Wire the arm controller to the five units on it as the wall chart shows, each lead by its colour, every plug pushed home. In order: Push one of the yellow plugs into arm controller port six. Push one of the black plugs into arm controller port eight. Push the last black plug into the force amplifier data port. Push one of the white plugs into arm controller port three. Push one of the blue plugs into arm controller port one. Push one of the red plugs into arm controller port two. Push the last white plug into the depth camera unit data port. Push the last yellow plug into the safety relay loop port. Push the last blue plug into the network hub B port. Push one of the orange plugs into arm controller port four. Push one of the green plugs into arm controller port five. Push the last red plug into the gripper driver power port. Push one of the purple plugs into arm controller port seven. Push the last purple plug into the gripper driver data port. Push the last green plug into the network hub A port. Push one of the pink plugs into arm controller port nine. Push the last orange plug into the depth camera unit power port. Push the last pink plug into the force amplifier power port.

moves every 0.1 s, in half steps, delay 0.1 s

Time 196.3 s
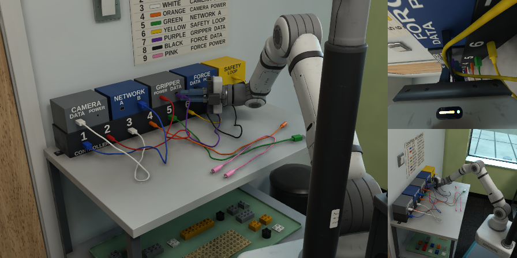C525 R488624570400500505500600500009e561561498

R492500509
R491502511
R489502512
R487502512
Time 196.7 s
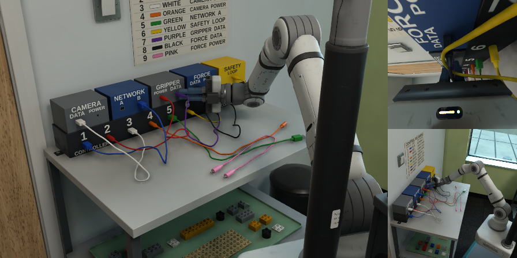C525 R488623571400499504499600500009e561562499

R488502514
hold
hold
R495500504
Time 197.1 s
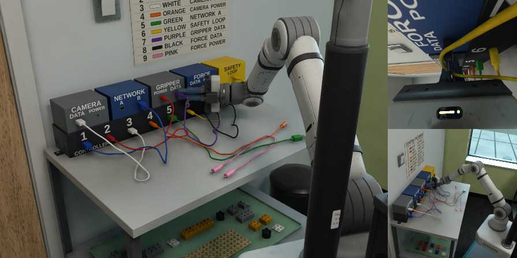C525 R487623572400499504499600500009e560563500

R498500501500500500514
R500500500500498500511
hold
hold
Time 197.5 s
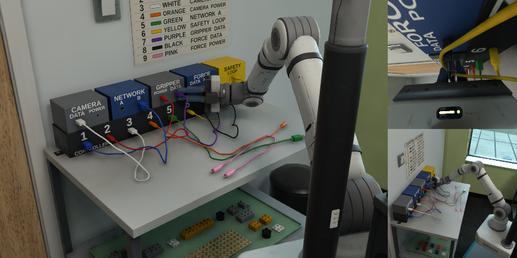C525 R487623572400499504499600500019e560563500

R502500499
R512500498
R527498498500500500508
R539498498
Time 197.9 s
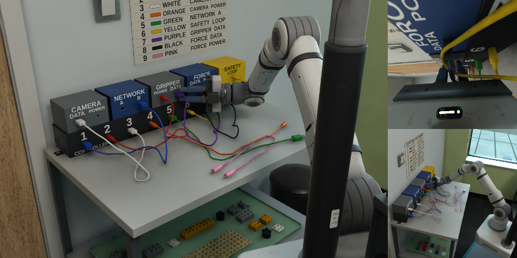C525 R490623572400500504500600500020e562563500

R547498497503500497500
R556494491507496489500
R561488481510494480500
R570484476510496472500
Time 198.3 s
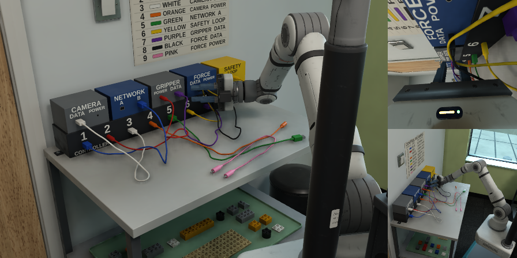C525 R499622571400504502504600503028e566561498

R573482473510498465500
R571484471507504464500
R567484472505510463500
R563486474499514463500
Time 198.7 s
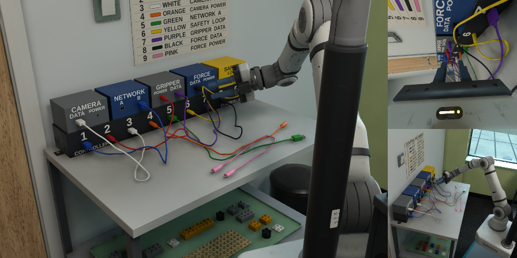C525 R515619564405531506531595509028e574547484

R559488475495516464500
R557492475493520466500
R555490474494522468500
R551490475493522471500
